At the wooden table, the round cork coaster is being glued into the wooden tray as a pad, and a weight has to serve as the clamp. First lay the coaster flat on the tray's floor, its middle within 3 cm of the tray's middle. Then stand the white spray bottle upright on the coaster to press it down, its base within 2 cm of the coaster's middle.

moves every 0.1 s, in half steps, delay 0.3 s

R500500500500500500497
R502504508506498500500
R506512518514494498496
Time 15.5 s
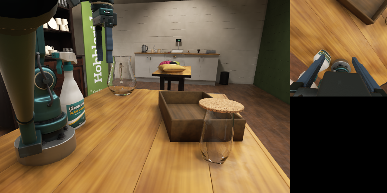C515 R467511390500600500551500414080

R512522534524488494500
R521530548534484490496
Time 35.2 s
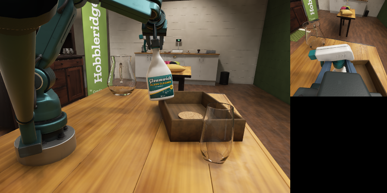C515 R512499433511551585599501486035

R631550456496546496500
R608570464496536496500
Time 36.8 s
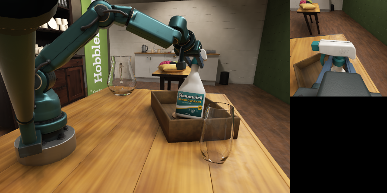C515 R550516423548551571583500445032

R482474498512500494500
R474476496516500490500
R468482496520500488500
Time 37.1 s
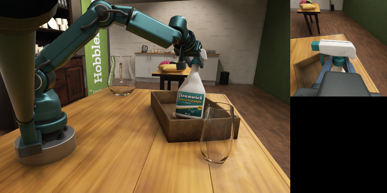C515 R550516423547551572583500445032

R466488494518500488500
R470492494516500490500
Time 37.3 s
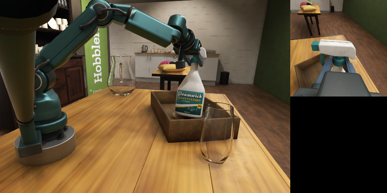C515 R549514423548549573583500445032

R476494494514500492500
hold
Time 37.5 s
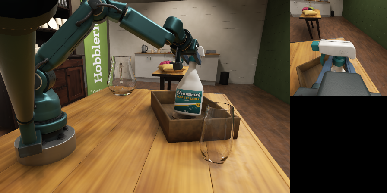C515 R547513422549544575584500445032

hold
hold
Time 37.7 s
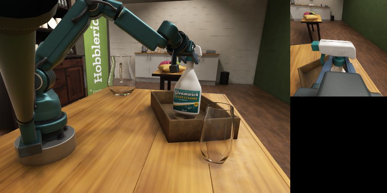C515 R544512422551537578583500445032

hold
hold
